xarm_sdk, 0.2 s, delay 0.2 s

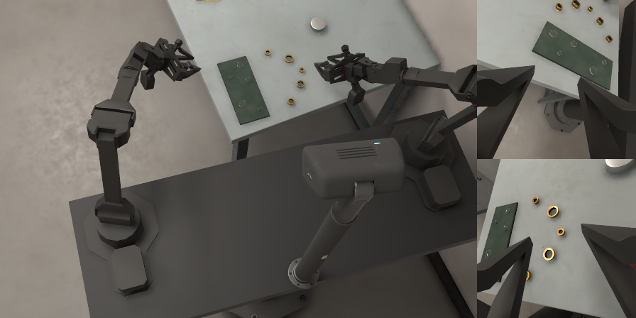R 373 -238 106, 66 39 -64, 33 -92 -22, 54. L 460 151 115, 2 -75 -66, -96 -20 19, 48. Camera -489 350 1705, 36 -14 -92, -27 -96 4
right.set_servo_cartesian([372.8, -237.9, 106.3, -160.7, -47.6, 5.2])
right.set_gripper_position(695)
left.set_servo_cartesian([460.3, 150.9, 115.5, 163.8, -46.7, -66.6])
left.set_gripper_position(615)

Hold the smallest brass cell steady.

right.set_servo_cartesian([385.2, -222.0, 80.5, -173.1, -45.5, 10.2])
right.set_gripper_position(662)
left.set_servo_cartesian([461.3, 96.6, 102.6, 172.2, -38.8, -83.5])
